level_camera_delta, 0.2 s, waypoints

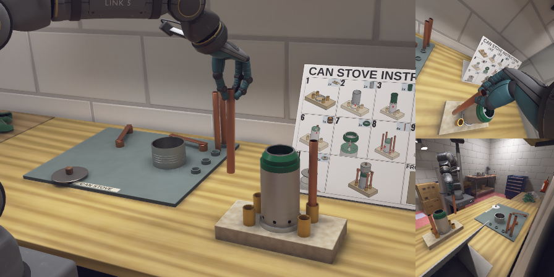R 29 289 975, -4 100 6, 85 0 52, 8, tips 13 27 105, 17 49 106, 3 47 105. Base. Camera 573, -2 36 93, 100 5 0

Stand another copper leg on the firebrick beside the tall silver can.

R526490427502504500492t501517494i499486494m500496498
